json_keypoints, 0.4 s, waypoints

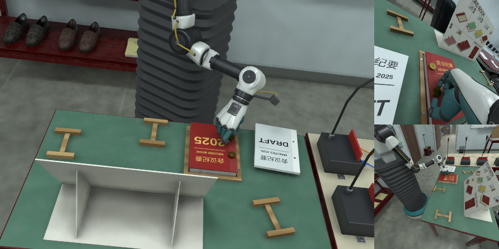R 422 -414 24, 0 1 -100, -5 -100 -1, 17, tips 17 24 106, 17 69 107, 6 44 74, -10 41 64, -21 39 58. Base. Camera 765 -1425 991, -34 67 -66, 84 53 11
{"arm": {"points": [422.1, -415.2, 144.0, 422.8, -395.9, 24.2, 421.1, -432.7, 23.9], "thumb": [16.8, 24.4, 106.1], "index": [17.2, 69.0, 107.3], "middle": [6.0, 43.6, 73.6], "ring": [-10.1, 41.0, 64.4], "little": [-21.3, 38.9, 57.5]}, "base": [0.0, 0.0, 0.000]}

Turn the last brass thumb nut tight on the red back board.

{"arm": {"points": [422.9, -417.6, 143.6, 408.8, -405.2, 23.7, 437.3, -428.6, 23.6], "thumb": [16.7, 24.4, 106.1], "index": [16.6, 68.3, 107.4], "middle": [6.0, 43.6, 73.9], "ring": [-10.1, 40.4, 65.5], "little": [-21.3, 38.9, 59.5]}}
